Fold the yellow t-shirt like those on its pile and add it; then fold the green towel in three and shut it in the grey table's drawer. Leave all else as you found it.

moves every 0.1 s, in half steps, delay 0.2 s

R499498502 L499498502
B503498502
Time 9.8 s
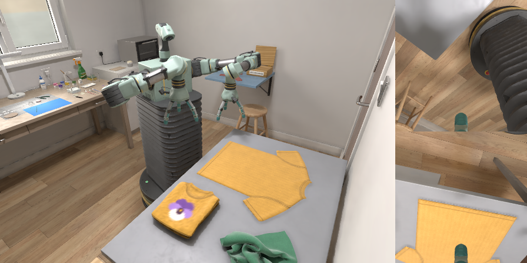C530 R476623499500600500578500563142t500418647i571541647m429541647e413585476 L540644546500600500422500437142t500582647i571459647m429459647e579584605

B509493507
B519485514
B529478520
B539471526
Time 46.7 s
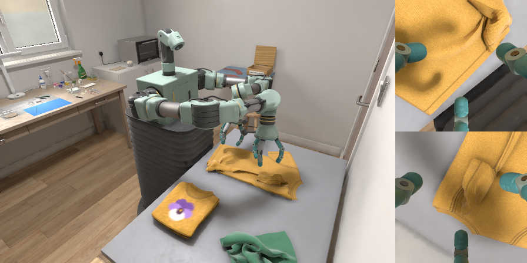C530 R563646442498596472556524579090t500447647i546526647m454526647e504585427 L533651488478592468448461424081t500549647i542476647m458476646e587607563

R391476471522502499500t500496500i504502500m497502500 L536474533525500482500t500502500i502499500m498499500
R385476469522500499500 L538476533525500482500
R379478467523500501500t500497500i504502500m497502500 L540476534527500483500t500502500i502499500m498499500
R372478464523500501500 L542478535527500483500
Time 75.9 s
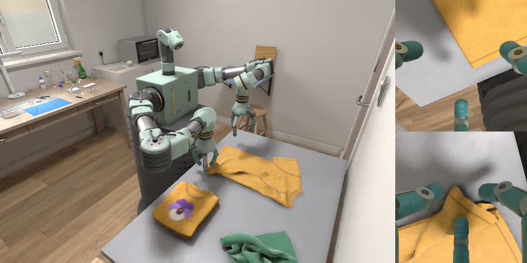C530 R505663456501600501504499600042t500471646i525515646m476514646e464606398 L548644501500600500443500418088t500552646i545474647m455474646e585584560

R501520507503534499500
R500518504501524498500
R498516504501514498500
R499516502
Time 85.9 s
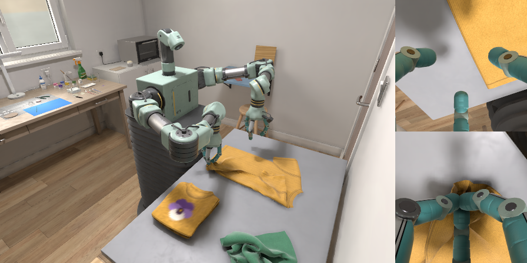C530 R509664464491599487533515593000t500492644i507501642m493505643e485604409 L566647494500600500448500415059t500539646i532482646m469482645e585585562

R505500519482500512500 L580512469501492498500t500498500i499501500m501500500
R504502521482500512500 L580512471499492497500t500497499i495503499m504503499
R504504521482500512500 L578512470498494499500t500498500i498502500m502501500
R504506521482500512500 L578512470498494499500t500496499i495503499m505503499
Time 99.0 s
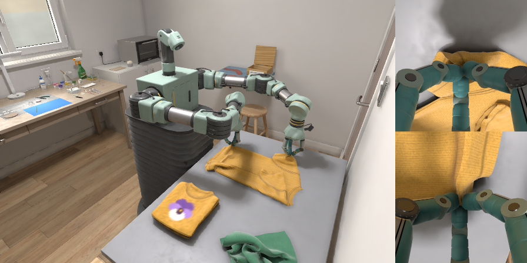C530 R541667507500600500457500590001t500490644i508504643m494501642e515605442 L606664478500600500576500435000t500510644i504496642m494496642e583600544

R485476483512500492500 L466444462503500488500
R485478485512500492500 L467450465503500488500
R485480485512500492500 L467456465503500488500
R485482483513500490500 L467458465503500488500
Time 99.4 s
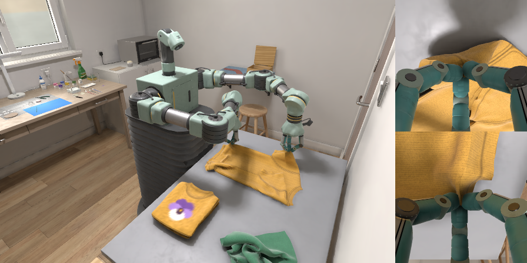C530 R539663504505600507456496590001t500490644i508504643m494501642e511605435 L601654471507600501576496435000t500510644i504496642m494496642e580593539

R485484483513500490500 L468464463501500487500
R485486483512500492500 L470468463501500487500
R485488485512500492500 L469474465503500488500
R485490485512500492500 L468478467503500488500
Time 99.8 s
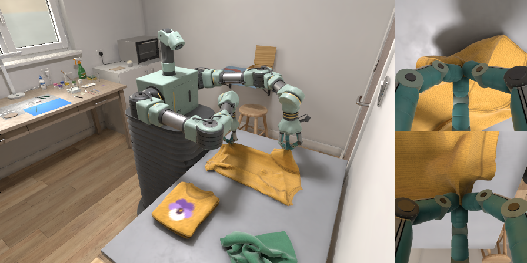C530 R537660501511598515456491589001t500490644i508504643m494501642e506606428 L597647465514599502576491435000t500510644i504496642m494496642e577588533

R487494486512500492500 L468484467503500488500
R485496485512500492500 L469490465501500487500
R487498486513500490500 L471496466501500487500
R485498485514500488500 L471498466501500487500
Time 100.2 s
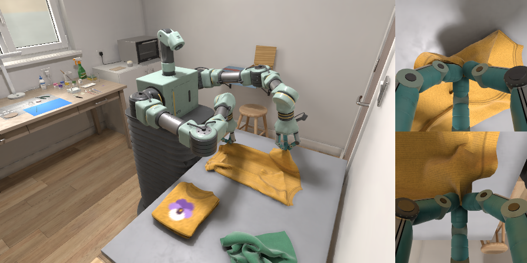C530 R535659499515596522456487589001t500490644i508505643m494501642e500609422 L592643459521598504575487435000t500510644i504496642m494496642e572584527

R485500485512500488500 L468504467501500487500
R485502483512502488500 L470506468501500487500
R487504486512502488500 L469512470502500486500
R487508486512500488500 L469516470502500486500
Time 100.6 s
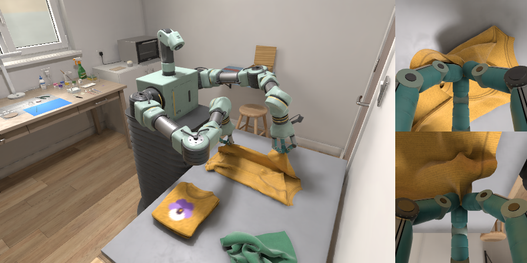C530 R533659496521593529455483588001t500490644i508505643m494501642e493614416 L587643452528596505574482435000t500510644i504496642m494496642e568584520

R487510486512500488500 L469522470502500486500
R487510486509500489500 L470526468499500487500
R487512486511500489500m522490483 L472532469499500487500
R488514486512500488500t500517489i484485485 L471536471501502487500e467538460
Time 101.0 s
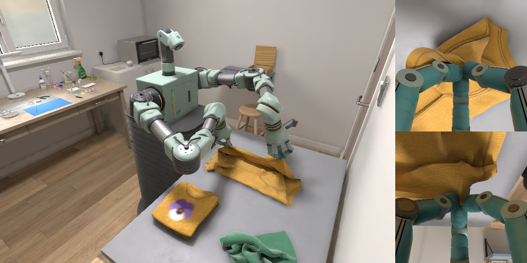C530 R531660493528589535454480586000t500490644i506506642m495500642e485619411 L582646447536593506572477434000t500510644i504496642m494496642e563585514

R487516486512500488500 L470540472502500486500
R486518487512502488500 L470542472502500486500
R486520487510502487500m521492484 L471548471502500486500
R488522488510502487500t500519488 L473552471501502487500
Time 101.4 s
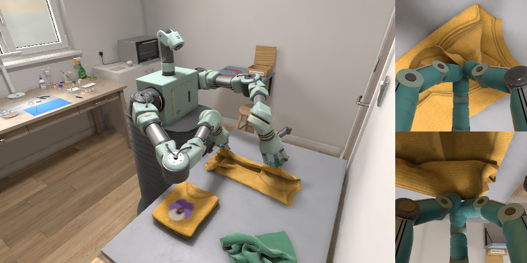C530 R530662491533585541453478585000t500491644i500506641m496498641e476626407 L579651442542591506570472434000t500510644i504496642m494496642e557590507

R488524488510500487500 L472560473501500487500
R488524486511500489500 L474558474499500487500
R490518492508500492500i483484484 L481542483
L489520491
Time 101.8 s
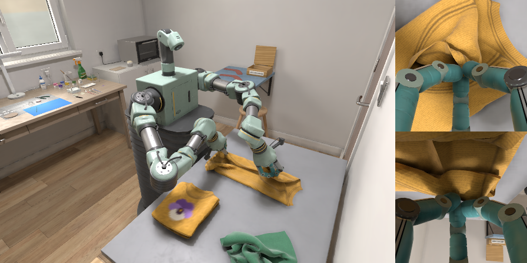C530 R528666488540580545452476584000t500491644i500507641m495498641e465632404 L574660436549587507567468434000t500510644i504496642m494496642e550597500

Lm521513483
Rt500520487 L498498504
hold
hold
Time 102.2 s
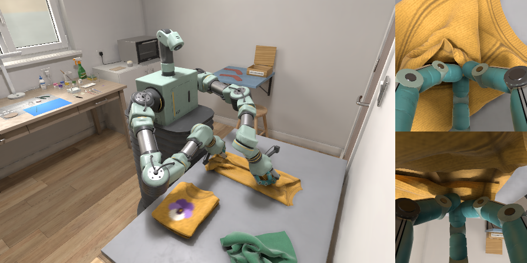C530 R526669487543576549451475583000t500490644i500507641m495498641e459636404 L571667433553584508566464434000t500510644i504496642m494496642e546601497

hold
hold
R500498504 L502496505
hold
hold
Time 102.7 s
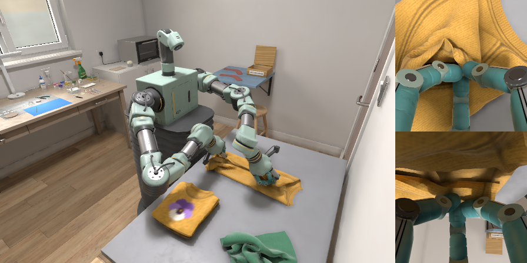C530 R526669487543576549451475583000t500491644i500507641m495498641e459636404 L571667433553584507566464434000t500510644i504496642m494496642e546601497

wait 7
R497496501t500518488i484486485m520492485 L497498501t500482489i481513485m520512484
R496496500t500507494i495494494m508499494 L494500498t500493495i493506494m509505493
R493496497t500488500i515505503m488511503 L493500495t500511501i511495502m490495501
R492496494t500482502i527512505m477517505 L493500497t500520503i522489505m479488504
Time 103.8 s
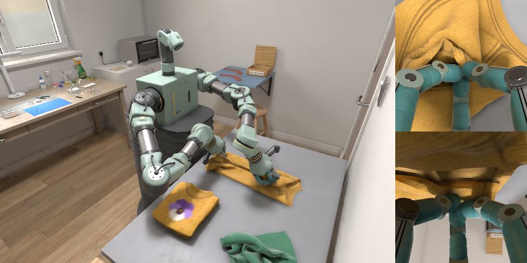C530 R526669487543576549451475583000t500490644i500507641m495498641e460636404 L571667433553584507566464434000t500510644i504496642m494496642e546601498

R489496489t500479503m477517506 L494498498t500522503i525487505m477486505
R489494489i517506503m485511503 L496496500t500513502i516492503m485491503
R488486486494498504500 L498486504498500504500t500504500i506497501m494497501
R489474485490498509500 L498474506497502507500m499500500
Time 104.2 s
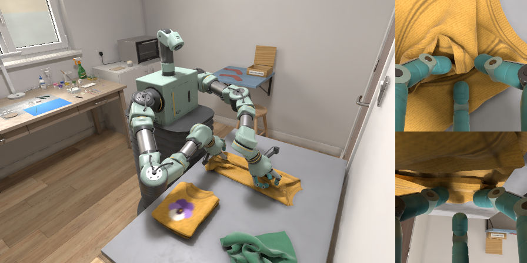C530 R525668486543576549451475583036t500473646i521516645m478512645e458635403 L570667432553584507566464434036t500528646i522487646m478487646e545602496

R486460481486496512500 L501456507495502511500t500499500
R487448479484496513500 L501444507495502513500
R484446476484496513500 L501440507495500513500
R484446471484496513500 L501444509494500515500
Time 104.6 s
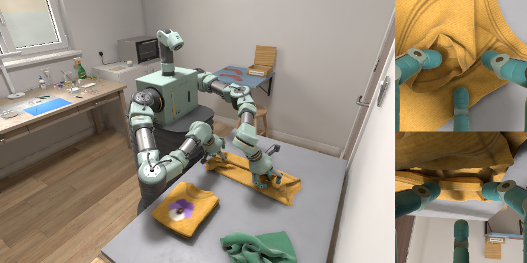C530 R523665482540579546451477584050t500467646i528517646m472517646e458630401 L570664432550586506567466434048t500532646i528484647m472484646e546600498

R483456467484490513500 L503454514496498516500
R488462462482486512500 L507462518497498518500
R494468456480482511500 L511468524499496519500
R499470450478480510500 L518472534499496519500
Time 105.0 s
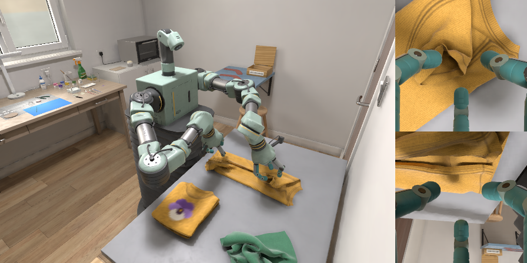C530 R520657477533586539450481584050t500467646i528517646m471517646e461619399 L570655433543590503569469435047t500532646i528484647m472484646e551593501

R505470441478480510500 L523474542499496519500
R510472435478480510500 L530474552497496518500
R518472427480480511500 L535474560497496518500
R523474421480480511500 L542476570497494518500
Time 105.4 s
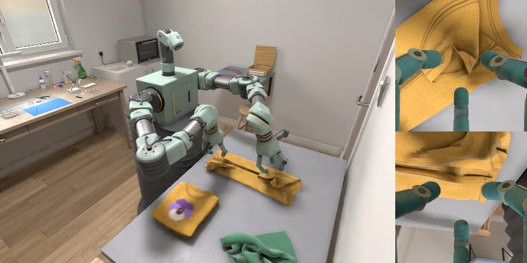C530 R520652468523592531441488580050t500467646i528517646m471517646e461609398 L573651437533594503574476437047t500532646i528484647m472484646e556590506

R528474412481480509500 L547478578499494519500
R531478407479480509500 L551480584499496519500e561504578
R536480400479480509500 L555482590499496519500
R538482394478480510500 L559484596498496521500
